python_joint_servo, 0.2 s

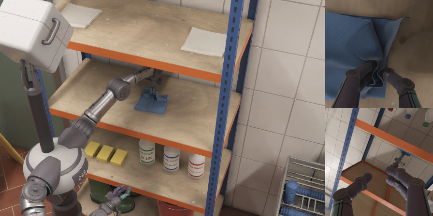R joints 66 51 97 128 14 0 118, 300 18 975, 25 97 0, -85 22 -48, 18, tips 0 -15 96, 8 14 96, -8 14 96. L joints 146 50 -49 38 -8 -81 -148, 188 603 987, -11 12 -99, -9 99 13, 0, tips 0 4 97, 8 -4 98, -8 -4 98. Torso joints 267. Camera 796 -934 2342, -26 70 -66, 94 35 1
right.servo_j([1.156, 0.896, 1.701, 2.226, 0.251, -0.006, 2.064])
right.gripper.move(0.018)
right.move_thumb(0.000, -0.015, 0.096)
right.move_index(0.008, 0.014, 0.096)
right.move_middle(-0.008, 0.014, 0.096)
left.servo_j([2.542, 0.875, -0.849, 0.657, -0.146, -1.407, -2.587])
left.gripper.move(0.000)
left.move_thumb(0.000, 0.004, 0.097)
left.move_index(0.008, -0.004, 0.098)
left.move_middle(-0.008, -0.004, 0.098)
torso.move(0.267)

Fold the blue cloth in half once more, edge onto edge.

right.gripper.move(0.017)
right.move_thumb(0.000, -0.014, 0.096)
right.move_index(0.008, 0.015, 0.096)
left.servo_j([2.499, 0.911, -0.823, 0.631, -0.142, -1.388, -2.593])
left.move_thumb(0.000, -0.001, 0.094)
left.move_index(0.008, 0.002, 0.096)
left.move_middle(-0.008, 0.002, 0.095)
